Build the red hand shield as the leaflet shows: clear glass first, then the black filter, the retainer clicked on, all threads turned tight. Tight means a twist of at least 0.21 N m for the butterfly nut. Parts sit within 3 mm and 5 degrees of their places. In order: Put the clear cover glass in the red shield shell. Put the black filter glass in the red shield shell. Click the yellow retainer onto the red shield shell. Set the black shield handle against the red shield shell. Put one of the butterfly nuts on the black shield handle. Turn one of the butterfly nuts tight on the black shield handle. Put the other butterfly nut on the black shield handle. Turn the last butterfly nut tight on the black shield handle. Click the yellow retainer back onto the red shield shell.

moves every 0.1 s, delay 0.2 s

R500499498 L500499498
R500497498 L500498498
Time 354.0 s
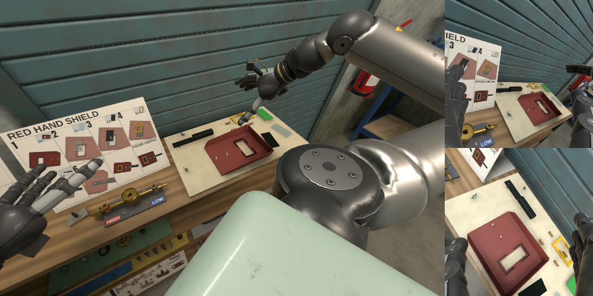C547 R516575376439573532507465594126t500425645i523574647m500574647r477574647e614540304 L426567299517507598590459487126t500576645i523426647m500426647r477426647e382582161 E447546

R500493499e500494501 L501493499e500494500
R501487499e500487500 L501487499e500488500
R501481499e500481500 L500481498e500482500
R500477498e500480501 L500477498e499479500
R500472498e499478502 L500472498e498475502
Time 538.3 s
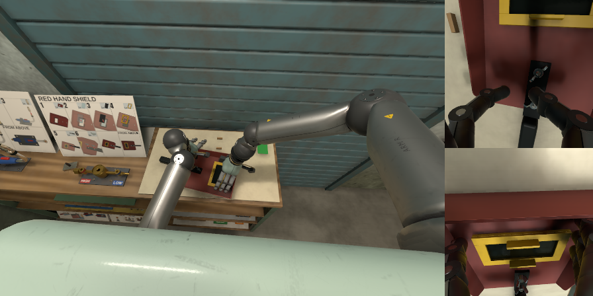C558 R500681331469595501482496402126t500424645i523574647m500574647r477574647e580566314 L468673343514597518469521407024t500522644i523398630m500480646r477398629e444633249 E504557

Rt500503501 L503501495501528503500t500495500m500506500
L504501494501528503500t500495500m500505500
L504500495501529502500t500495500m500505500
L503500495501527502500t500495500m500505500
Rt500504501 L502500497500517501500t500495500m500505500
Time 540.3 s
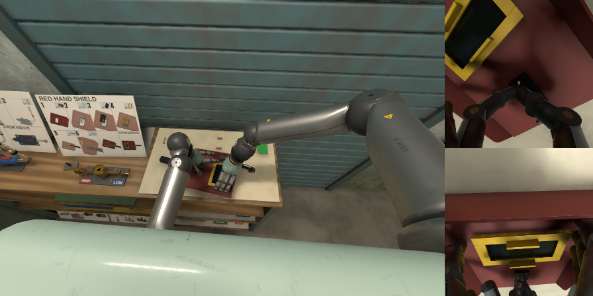C558 R500681332469595501482495402126t500424644i523574646m500574647r477574647e580566314 L472678338517598509413519454000t500505642i523407637m500494646r477410639e451633245 E504557

Lt500487493i500507504m500526484r500502501
Rt500505502 L501505500500501500500t500490496i500504502m500521489r500497498
L501505500500506500500t500508503i500483488m500498501r500483487
L501505500500511500500t500504503m500500501
L501505501499518500500m500497501
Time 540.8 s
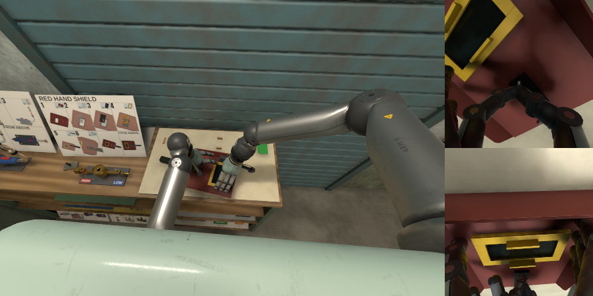C558 R500681332469595501482495402126t500424645i523574646m500574647r477574647e580566314 L472678338517598509412519456000t500505641i523417642m500494646r477412640e451633245 E504557

Ri500491504 L501505501499523500500i500494495
L501505501500526500500t500503503
Rt500505501 L502505501500527499500t500502504m500501500r500499499
R501508498 L502505501500524499500t500498500i500502501m500515493r500502502
L502505501500515500500t500489494i500506505m500530482r500504504
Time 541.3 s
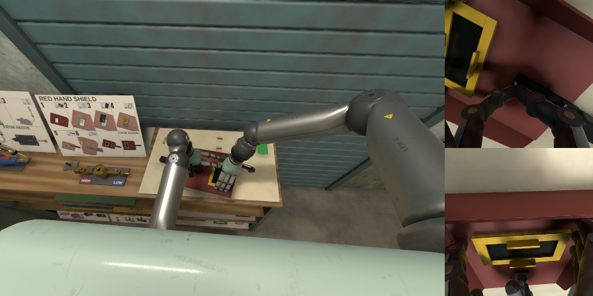C558 R500681332469595501482495402126t500424645i523574647m500574647r477574647e580566314 L472678338518598502402518491000t500505642i523398630m500491647r477398629e455633248 E504557

Ri500491503 Lt500481488i500506505m500540471r500506505
Li500506505r500506505
Rt500505502 L500500500500500500500i500506505m500537473r500506505
Li500507505r500507505
Li500507504
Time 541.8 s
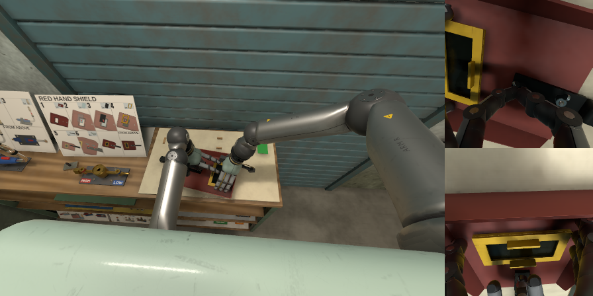C558 R500681332469595501482496402126t500424644i523574647m500574647r477574647e580566314 L472678338518598498402518509000t500505641i523405635m500494646r477404635e456632250 E504557

Li500507504r500506504
Rt500505503i500490503 Li500507504r500506504
L501500500500498500500t500482490m500536474
L501499500500492500500t500488494i500498499m500527483r500499499
L500497500500487500500t500499500i500487492m500508495r500491494
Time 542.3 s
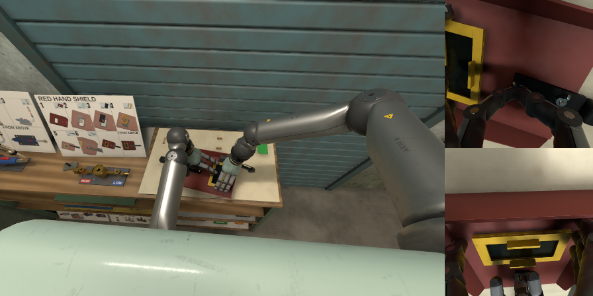C558 R500681332469595501482496402126t500424645i523574647m500574647r477574647e580566314 L472678337518598498402518508000t500505641i523415642m500495646r477413641e456632249 E504557

Rt500505502 L500493499500490500500t500506503i500485490m500496500r500484488
L500491499t500507503i500488491m500495500
L500489500t500508503m500494501r500492493
L500489500i500496496
L500493499
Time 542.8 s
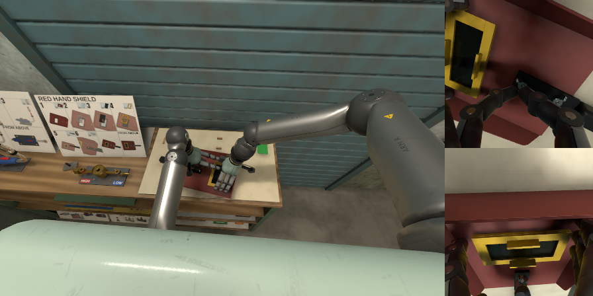C558 R500681332469595502482496402126t500425645i523574646m500574647r477574647e580566314 L472675337518598501402518495001t500510644i523402634m500491646r477401632e455633248 E504557

Rt500504501i500490503 Lm500499500r500496497
Li500493494
Lr500498498
Ri500489504 L499501500500498500500t500498500i500495496m500503500
L500503500501492500500t500495500m500505500
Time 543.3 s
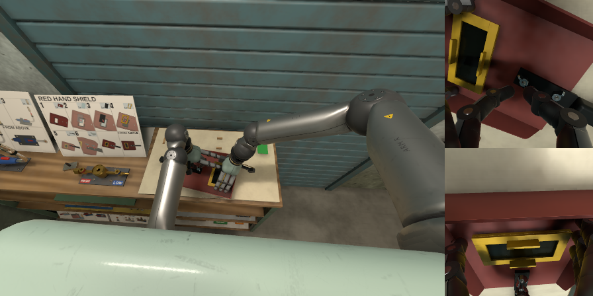C558 R500681332469595502482496402126t500424645i523574646m500574647r477574647e580566314 L472672337518598501402518495009t500514645i523400632m500487647r477398629e455633249 E504557

L500506500501486500500t500495500m500505500
L500507499500483499500t500495500m500506500
Rt500505502 L500507499500484499500m500503500
L501507500500490500500t500492497i500502501m500512495r500502502
L500508500t500483491i500504504m500526485r500506505
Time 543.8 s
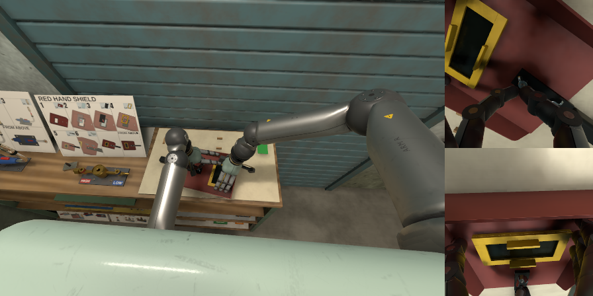C558 R500681332469595501482496402126t500424645i523574646m500574647r477574647e580566314 L472675337518598505405519475000t500509645i523397629m500493647r477397629e454633246 E504557

L500507500t500481490i500506505m500527483r500506505
L500506499t500488495i500506505m500517491r500506505
L501507499t500496498i500506505m500507496r500506505
Ri500489504 L501508499t500500499i500506505m500503498r500506505
Li500507505m500504498
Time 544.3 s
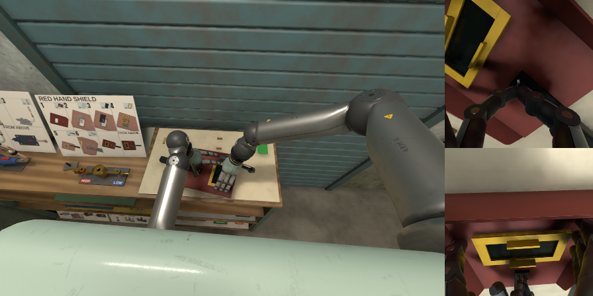C558 R500681332469595501482496402126t500424645i523574646m500574647r477574647e580566314 L472678338518598506407519469000t500506644i523404634m500494646r477404635e453633246 E504557

Lt500501500i500501501r500501500
Lt500491496i500497498m500520490r500497498
Ri500488505 Lt500482490i500498498m500532478r500498499
L501506499500502499500t500479487i500501500m500536473r500503502
L502506500500507499500t500483490i500502502m500530479r500503502
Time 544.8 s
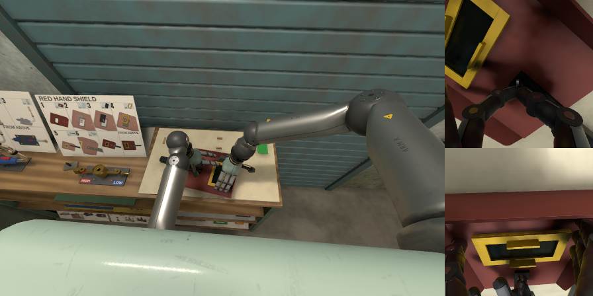C558 R500681332469595501482496402126t500424645i523574646m500574647r477574647e580566314 L472678338517598506407519469000t500505642i523407637m500495645r477407637e453633246 E504557

Rt500505503 L502506500500512500500t500486493m500526484r500503502
Ri500489504 L502505500499516500500t500489496i500497498m500521489r500502501
Ri500489503 L502505500499519500500t500505502i500488490m500503499r500488491
Rt500506502 L502506500500520500500t500495497i500491493m500518490r500492494
L502506500500520500500t500485491i500497497m500532478r500498498e500499507
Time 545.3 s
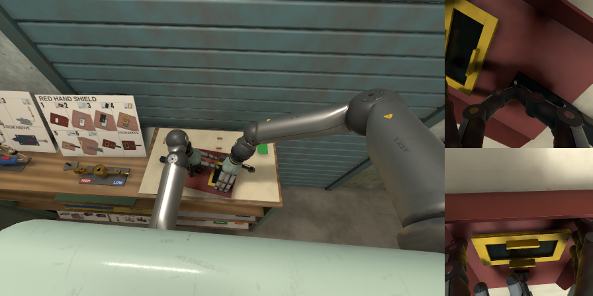C558 R500681332469595501482495402126t500424645i523574647m500574647r477574647e580566314 L472678338519598503403519487000t500505642i523408638m500494646r477410639e455633247 E504557

L502506500500520500500t500481489i500503502m500536474r500504503
L502506500500521500500t500480489i500505504r500504503
L502505500500520500500i500503502r500502501
L502505500499520500500i500502501r500501501e499500508
L502505500499521500500e498500508
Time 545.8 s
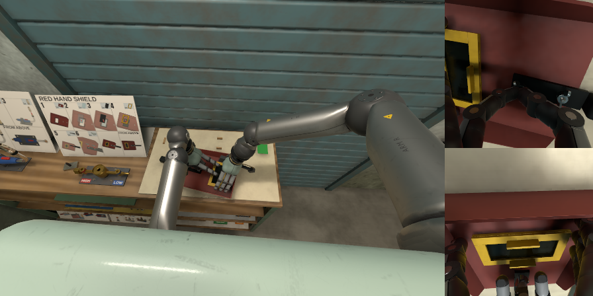C558 R500681332469595501482496402126t500424645i523574647m500574647r477574647e580566314 L472678338518598496404518522000t500506641i523409639m500495645r477410639e456632251 E504557

L502505500500520500500i500504502r500499499e500499507
Rt500506502 L502505500500515499500i500505503e502499504
L502505500500510499500i500506503
L502505500500508500500i500505503
L502505500500508500500i500504502
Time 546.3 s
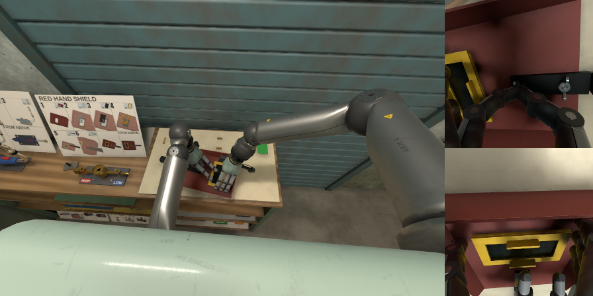C558 R500681332469595501482496402126t500424645i523574647m500574647r477574647e580566314 L472678338516598491415519549000t500506641i523414641m500495645r477415642e456632254 E504557

L502505499500508500500
L502505499500508500500
L502505500500509500500i500502501
L502505500500509499500
L502505499500508499500
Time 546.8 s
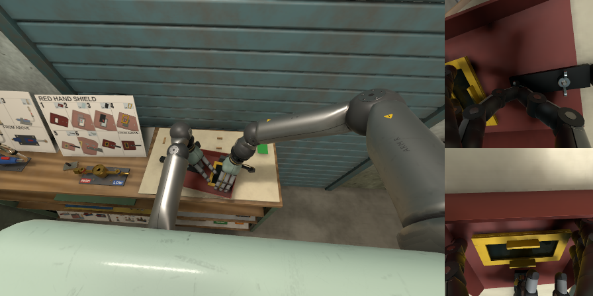C558 R500681332469595501482496402126t500424645i523574647m500574647r477574647e580566314 L472678338515598489421518559000t500506641i523419644m500495645r477416643e456632255 E504557

L500500500500500500500
hold
hold
Li500501500
hold
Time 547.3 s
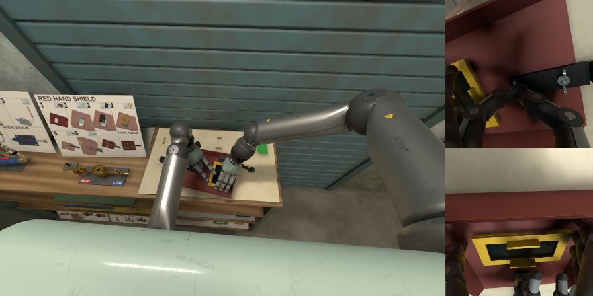C558 R500681332469595501482496402126t500424645i523574647m500574647r477574647e580566314 L471678337515598489423518561000t500506641i523421645m500495646r477416643e456632255 E504557

Li500501500m500536474r500497498
L501499500500495500500t500484492i500497498m500531479
L500498500500488500500t500494498i500487493m500516491r500489492
L500495500500489500500t500503503i500481488m500499500r500483487
L500492499t500505503i500484489m500495501r500485489
Ri500488504 L500489499500499500500t500508503i500488491m500493501
L500488500
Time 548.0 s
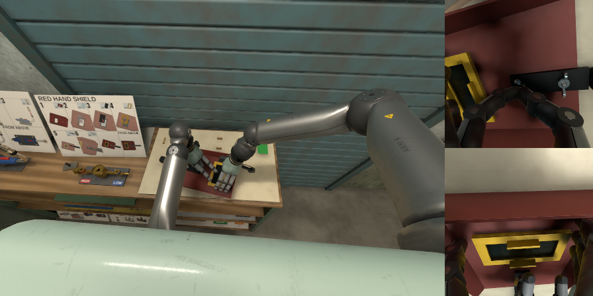C558 R500681331469595501482496402126t500424645i523574646m500574647r477574647e580566314 L472677337516598490416519551000t500507642i523411639m500494646r477411640e456632254 E504557

L500491500
Lt500502500i500497498m500498500r500496497
Rt500506503
Ri500487504 Lr500496496
Lr500497497
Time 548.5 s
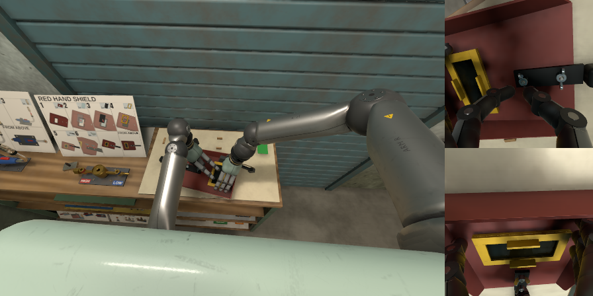C558 R500681331469595501482496402126t500424645i523574647m500574647r477574647e580566314 L472673337516598491416519551009t500514645i523398630m500488647r477402633e456632254 E504557

R501502498i500487503 L496494500503500501500t500504500m500496500
R501494498 L492486500506499502500t500507500m500493500
R499488499500503500500i500489503 L486478498508499503500t500510500m500490500
R495484499498508499500t500501500i500496500m500499500r500499500 L480473496511500504500t500512500m500489500
R495486498496513497500t500501498i500502498m500496500r500496500 L472473495513499505500t500510500m500491500
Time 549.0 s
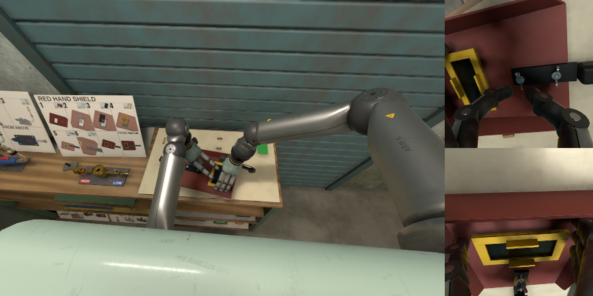C558 R500680331469595501482495402126t500427647i523567648m500574647r477574647e580565313 L470670337515599495415515551015t500517645i523397629m500484647r477398629e454632252 E504557

R495490499495518497500t500503498i500501497m500492500r500492500 L463475493515499505500
R496494499495521496500t500506498i500498498m500490500r500490500 L459478491515499505500
R496495499494522496500t500508499i500493499m500490500r500490500 L458480491516499506500
R496495499494522496500t500509499i500491499m500490499r500490499 L460482492515499506500e481499470
R496495500495522496500t500508499i500490499m500490499r500490499 L464484492513499505500e488498472
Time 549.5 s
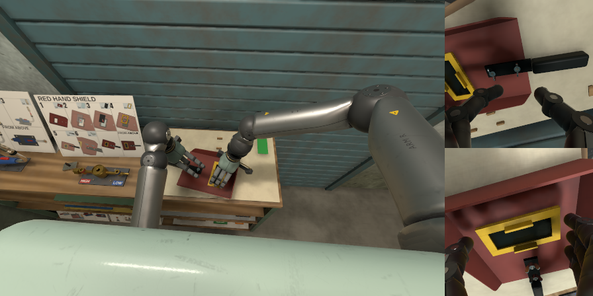C558 R499674331474597502456490411116t500433646i523562647m500566647r477566647e579564314 L454656335506598519414495551039t500529645i523397629m500473647r477398629e445634241 E504557

R496496500496522496500t500507500i500489500m500489500r500490500 L470488493511499504500e496497476
R496496500496522496500t500506500i500489500m500489500r500490500 L476490494509499503500
R496496499496522496500t500507499i500489500m500489500r500489500 L486493496506500503500
R495496499496522496500t500508500i500495500m500489500r500489500e486501502 L495497498
R495496499497523496500t500509500i500495500m500495500r500495500
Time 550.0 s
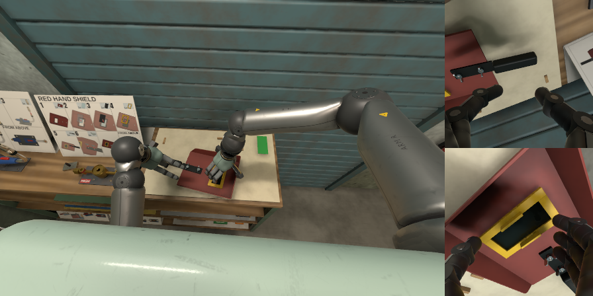C558 R496672331482598501423487438089t500443645i523547646m500550647r477550647e574566314 L435648332498591541414477546040t500530645i523397629m500472647r477398629e442633226 E504557

R495496498497522496500t500509500m500495500r500495500
R496498497497522496500t500510500
R495499496498523496500t500502500i500497500m500497500r500497500
R497501495499523496500i500500501m500499500r500499500
R497502495499522496500t500501500i500499500
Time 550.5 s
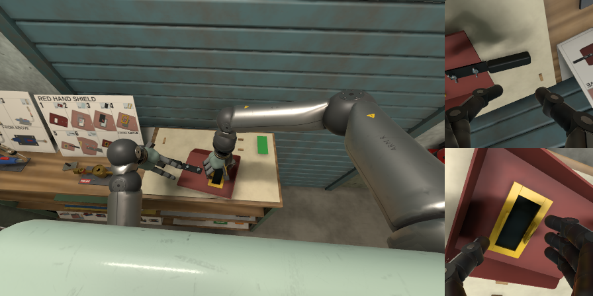C558 R494670331489599501404490475067t500455645i523540646m500539646r477540647e568568315 L434648332496590543415475546040t500530645i523397629m500472647r477398629e441633225 E504557

R499504495499522496500i500499500m500499500r500499500
R499504495499523496500t500512498i500494499m500494499r500494499
R499502497500516497500t500501500i500501500m500500501r500499500
R500501498500507499500t500502500i500501500m500501500r500501500
hold
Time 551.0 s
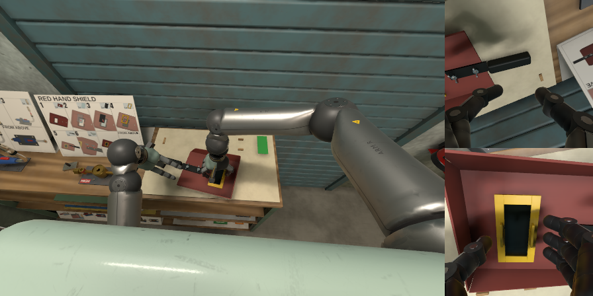C558 R492672329497600501402497518061t500458645i523537646m500537646r477537647e562573314 L434648332496590543415475546040t500530645i523397629m500472647r477398629e441633225 E504557

hold
Rm500501500
hold
hold
L502499498
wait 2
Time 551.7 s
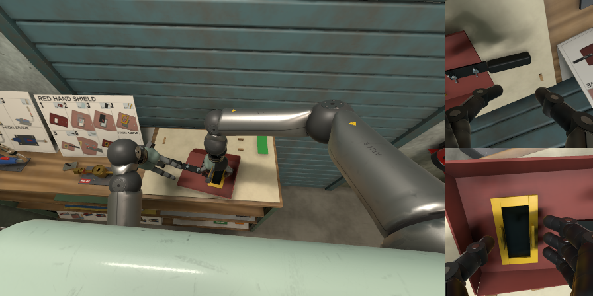C558 R492672328498600501403498524061t500460645i523538646m500538646r477538646e561574314 L434648332496590543415475546040t500530645i523397629m500472647r477398629e441633225 E504557

R503506504
R505513509
R504515507
R502512502500500499500
R501506499
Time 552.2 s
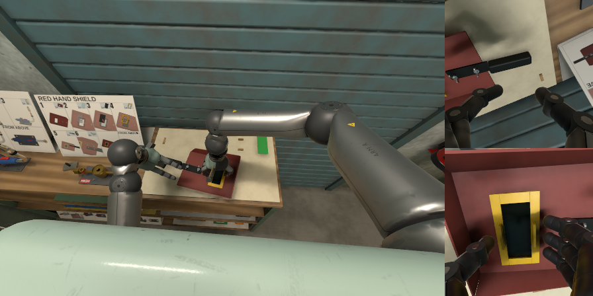C558 R493675331498600501403498524061t500460645i523538646m500538646r477538646e561575314 L434648332496590543415475546040t500530645i523397629m500472647r477398629e440633225 E504557

R500501499500500500500
hold
hold
Rt500502500i500498500m500498500r500498500
Rt500505500i500495500m500495500r500495500
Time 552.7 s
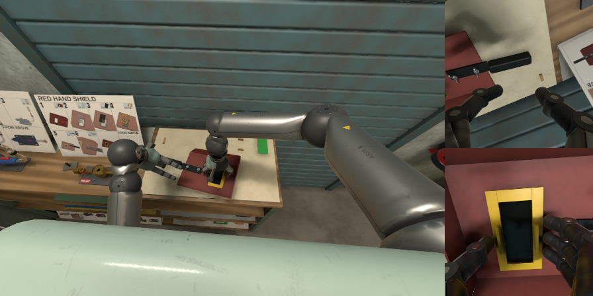C558 R493678331499600500403499524061t500460645i523538646m500538646r477538646e559576313 L434648332496590543415475546040t500530645i523397629m500472647r477398629e440633225 E504557

Rt500509500i500492500m500491500r500491500
Rt500511500i500490500m500489500r500489500
Rt500503500i500499500m500499500r500499500
Rt500505499i500499500m500499500r500500499
R501500499t500509498i500498499m500498499r500499499
Rt500508498r500497499
Rt500509498i500495499m500494499r500495500
